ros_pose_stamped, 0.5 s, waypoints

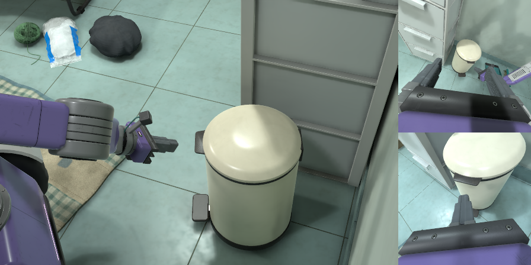R 498 -20 373, 79 4 -61, 5 -100 0, 0. L 445 246 744, 62 -54 -57, -58 -80 14, 94. Camera 311 -778 1322, 21 61 -76, 92 -40 -6
right_pose: {position: {x: 0.4976, y: -0.0199, z: 0.3734}, orientation: {x: -0.897, y: -0.020, z: -0.442, w: 0.011}}
right_gripper: {position: 0.0000}
left_pose: {position: {x: 0.4446, y: 0.2465, z: 0.7440}, orientation: {x: 0.851, y: -0.242, z: 0.420, w: 0.200}}
left_gripper: {position: 0.0940}

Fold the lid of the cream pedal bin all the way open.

right_pose: {position: {x: 0.5415, y: -0.0161, z: 0.3385}, orientation: {x: -0.897, y: -0.025, z: -0.441, w: 0.013}}
right_gripper: {position: 0.0003}
left_pose: {position: {x: 0.4447, y: 0.2465, z: 0.7439}, orientation: {x: 0.851, y: -0.242, z: 0.420, w: 0.201}}
